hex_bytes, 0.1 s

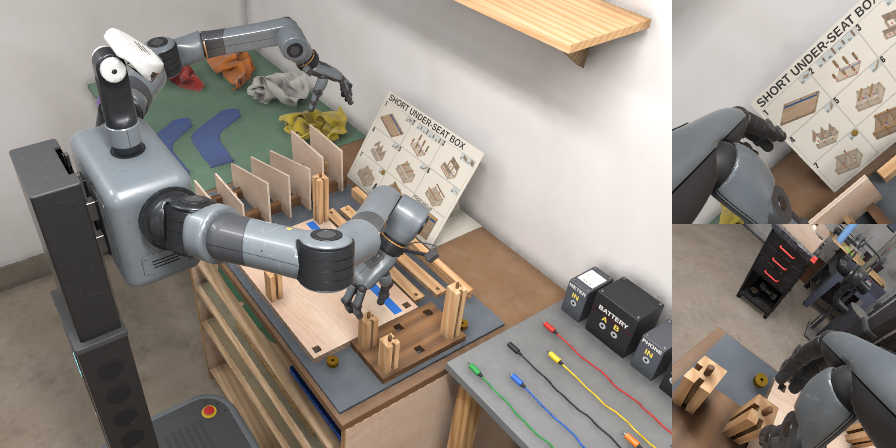R 79 1045 1022, -1 100 0, -84 0 -54, 47, tips 17 15 124, 26 78 125, 6 78 125, -13 40 66. L -10 907 1691, 0 100 0, -89 0 -45, 96, tips 17 13 122, 29 -106 123, 6 -107 125, -18 -107 121. Base. Camera 1196, 0 62 78, 100 -1 0

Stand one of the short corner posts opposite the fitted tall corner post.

7F680581D80080080082F800800800800800800800800800800800800800800800800800800000800800800800800800800800800800800800800800800
